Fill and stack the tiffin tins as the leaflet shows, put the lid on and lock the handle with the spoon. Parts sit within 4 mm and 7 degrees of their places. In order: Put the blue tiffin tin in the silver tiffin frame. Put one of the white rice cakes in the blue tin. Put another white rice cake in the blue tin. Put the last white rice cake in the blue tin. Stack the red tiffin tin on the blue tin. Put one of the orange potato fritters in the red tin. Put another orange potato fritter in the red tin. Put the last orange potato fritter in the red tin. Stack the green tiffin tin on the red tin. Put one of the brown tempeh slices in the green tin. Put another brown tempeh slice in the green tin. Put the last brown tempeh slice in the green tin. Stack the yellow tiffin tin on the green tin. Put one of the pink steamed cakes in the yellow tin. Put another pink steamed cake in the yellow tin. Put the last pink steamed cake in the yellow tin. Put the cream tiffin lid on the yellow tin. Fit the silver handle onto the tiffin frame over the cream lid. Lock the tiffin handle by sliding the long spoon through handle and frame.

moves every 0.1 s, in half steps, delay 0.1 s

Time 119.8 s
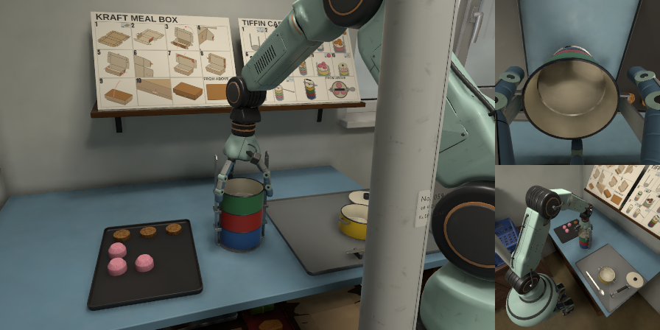C521 R499593448495600499401495515142t500421647i569539647m432539646e548482393

Ri500501500
R500498500
R500484500
R500464500
R500432500
R501402502
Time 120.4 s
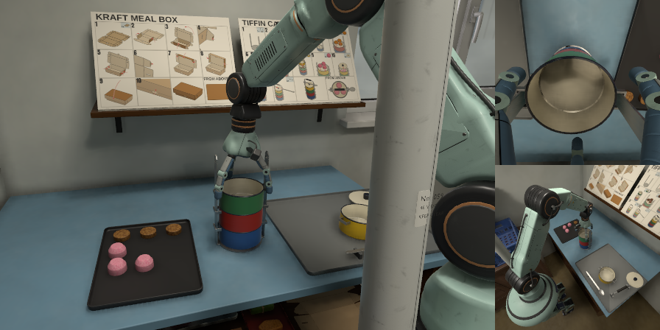C521 R499587448495600499401495515142t500421647i569540647m432539647e550479390

R502388499
R502382499498500501500
R502402499
R501432502
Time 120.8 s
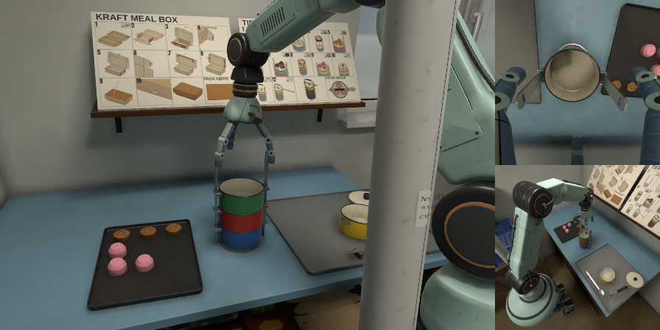C521 R500563448494600499401494515142t500421647i569540647m432539647e555473384

R499464503
R498488501
R500498500
hold
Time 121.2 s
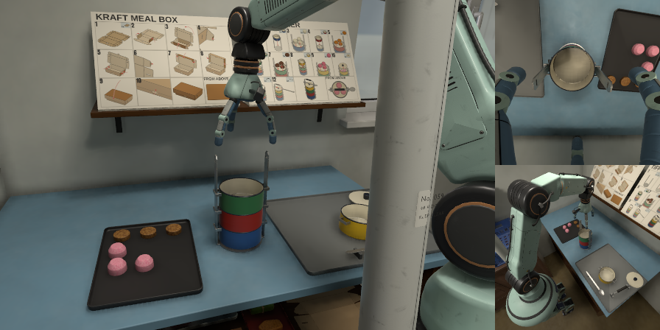C521 R500556448494600498401495515142t500421647i569540647m432539647e556473383

Rt500503500i498499500m502499500
R492510497502506499500t500512500i489494500m511494500
R481522492503514496500t500512500
R464538484505526496500t500510500i490494500m510494500
R448556478506540495500t500506500i490494500m510495500
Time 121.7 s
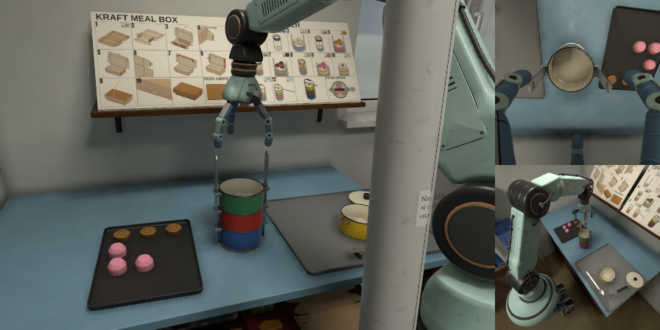C521 R497559447496600500403496522120t500432647i559534647m442534647e553474383

R436570473508548494500t500505500i490494500m510494500
R434576472508550494500t500505500i490494500m510494500
R432578481511552495500t500506500i490494500m510494500
R432578497512554497500t500508500i490494500m510494500
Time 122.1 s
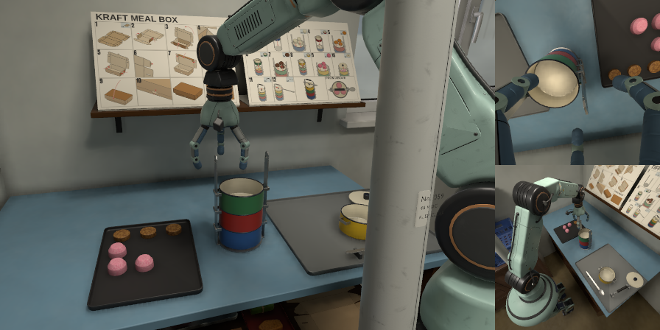C521 R484575441502600506416498555099t500438647i548528647m452527647e541481385

R434578516513552498500t500508500i490494500m510494500
R439578531513550498500t500509500i490494500m510494500
R439580540511540499500t500509500i496498500m504498500
R438580542509528500500t500509500i495498500m505498500
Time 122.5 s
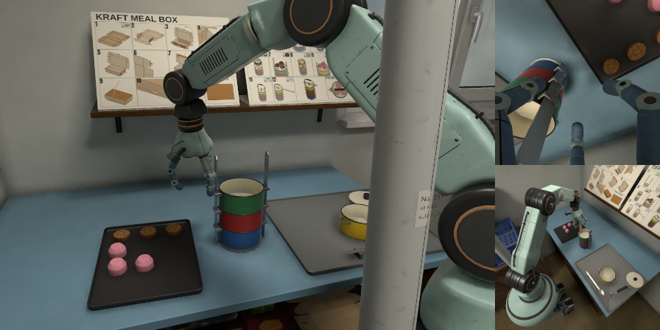C521 R470592445508599513443494582074t500448647i537521647m464521647e527497391

R441578543505516502500t500511500i497499500
R446572541t500502499i495497499m504497499
R456560534t500501500i499499500m501499500
R471542523t500503499i497498499m503498499
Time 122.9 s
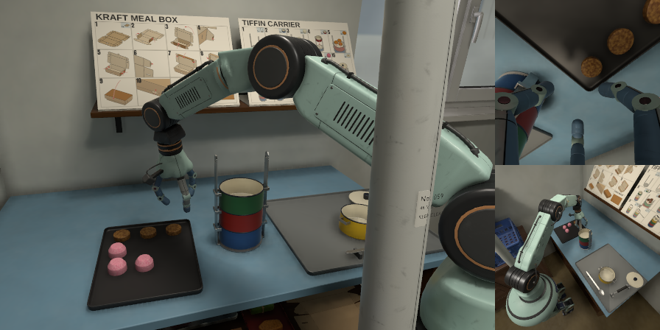C521 R457608453509599514451492587063t500457647i532519646m467519646e517519397

R485520511t500509499i493496498m507496498
Rt500505500i501500500m499500500
R499500503i502501501
hold
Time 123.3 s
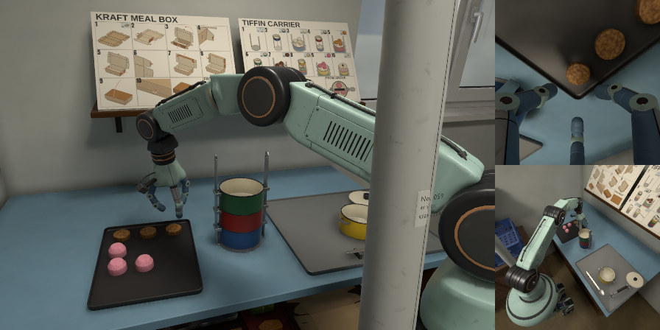C521 R454612455509599515451491587054t500463646i530517646m470517646e515523398

hold
R500508500
R497522499
R497532499
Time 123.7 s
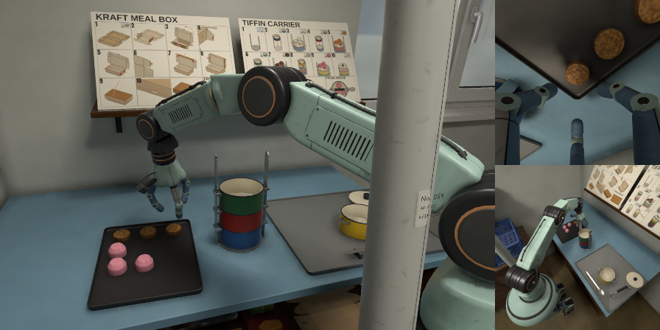C521 R454613456508599515451491587059t500462647i532518647m467518646e515525398

R498538501
R500540500
R500538500
R500532500
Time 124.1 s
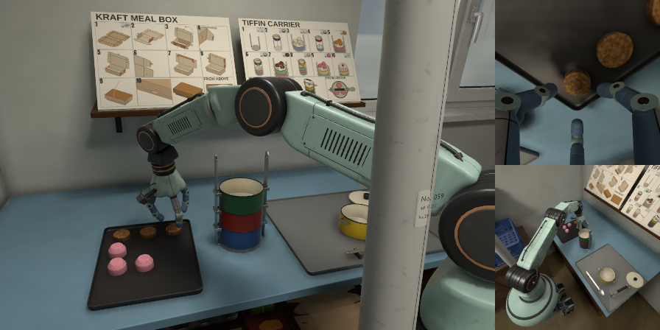C521 R454621456508599515451491587059t500462647i532518647m467518646e514530398

R500526500
R500514500
hold
hold
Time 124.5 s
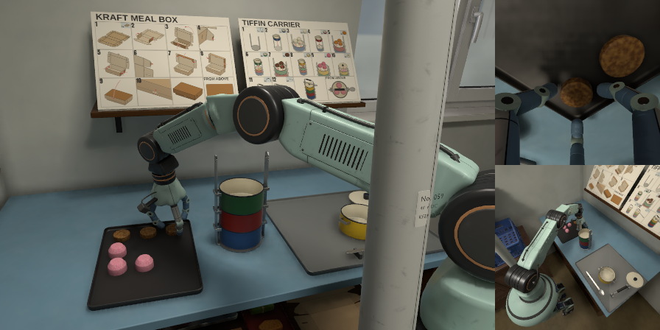C521 R454626456508599515451491587059t500462647i532518647m467518646e513532399

Rt500504500i497498500m496503500
Rt500506501i496498501m493505501
Rt500506501
Rt500506500i496498500m493504501
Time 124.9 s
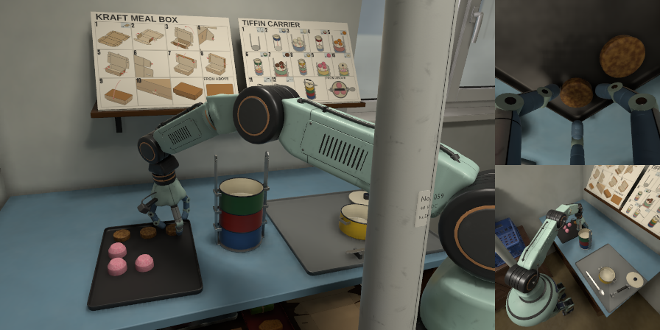C521 R454626456508599515451491587058t500467647i529517648m462522647e513532399

Ri495497499m493504500
Rt500503499i495497499m493504500
Rt500503499i495497499m493504500
Rt500504499m493504500
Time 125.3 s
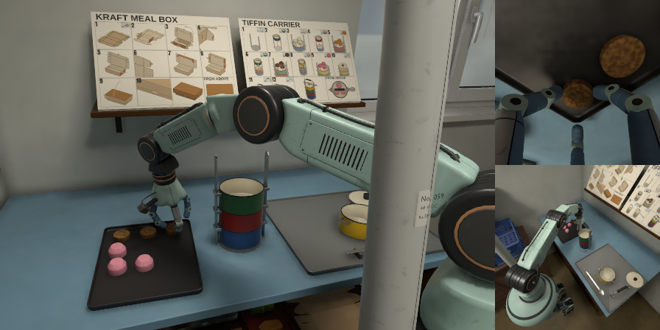C521 R454626456508599515451491587059t500470647i526516647m454527647e513532399

Rt500505499i496496500m493504500
Rt500506499m493504500
Rt500506498i497494499m493504499
Ri495492498
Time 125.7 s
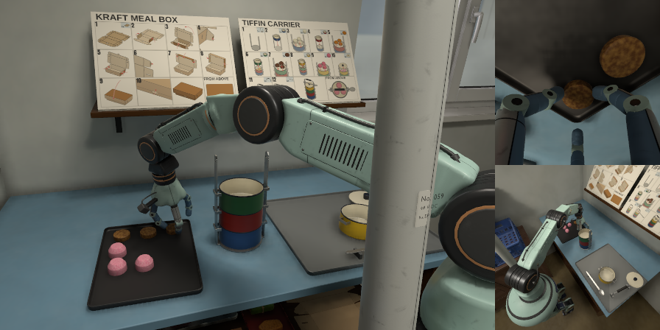C521 R454626456508599515451491587064t500472647i526516648m446531647e513532399

hold
R499490498
R499474498502502499500
R501450497500504500500
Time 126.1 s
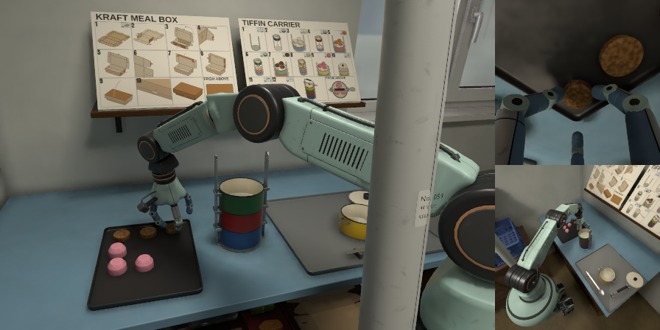C521 R454623455509598515451491587065t500473646i526514648m443533647e514530398

R508430498498510501500
R523414502498526501500
R538404506497542504500
R551400509497554504500
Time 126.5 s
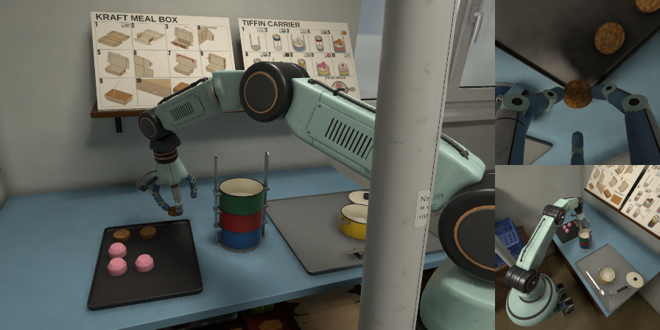C521 R458606456509599512468491594065t500473646i525514648m443533647e518517398

R561396511496562502500
R563394512496566502500
R563398512496566502500
R564396514496566500500
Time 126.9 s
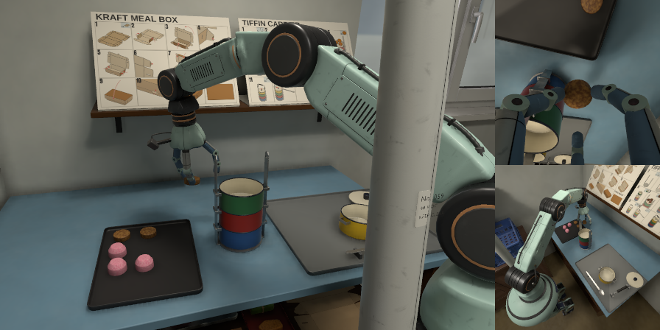C521 R472583458511599505516493599065t500473646i525513648m443533647e528503398

R565394511495566498500
R566400509496562497500
R566408504498556496500
R573428486498540496500
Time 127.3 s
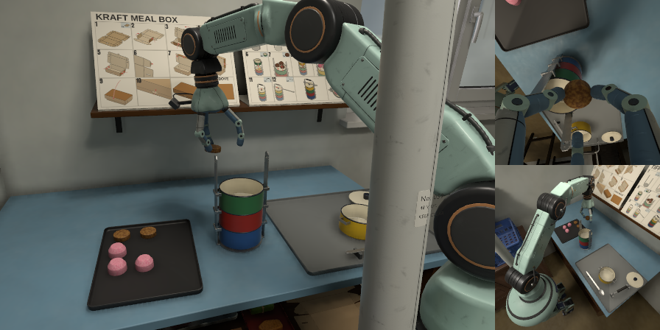C521 R486562460512599498558495581065t500473646i525513648m443533647e537494398

R581450466498524496500
R585476446498510496500
R582492439499504498500
R565498450
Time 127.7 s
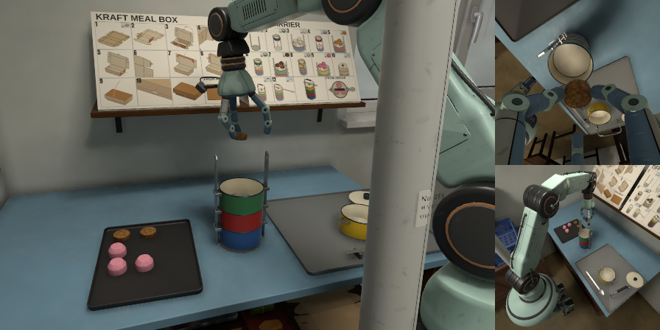C521 R504555450513599496567494574064t500473646i525513648m443533647e551477388

R542500467
R520502486
hold
R500500500
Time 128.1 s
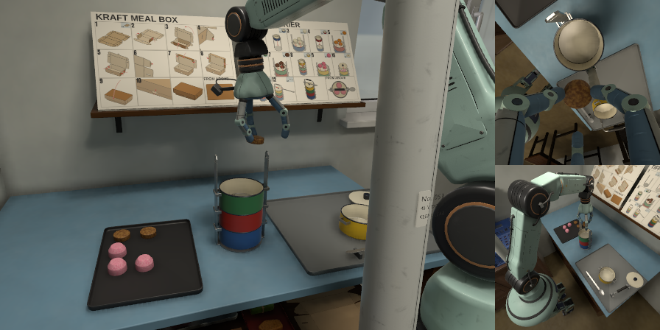C521 R510555446513599495567494574064t500473646i525513648m443533647e555473383

hold
R497504499
R497524499
R498546501
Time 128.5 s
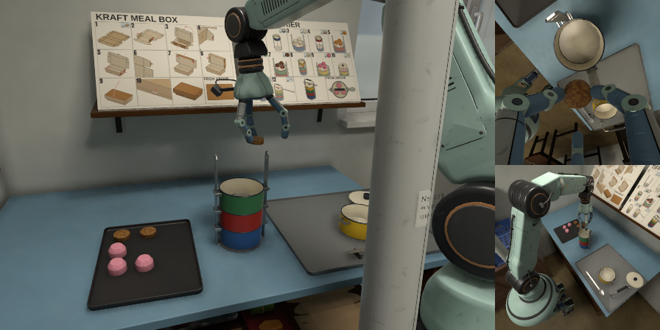C521 R510557446513599495567494574064t500473646i525513648m443533647e555473384

R498568501
R497582499502500499500
R497588499
R496586500
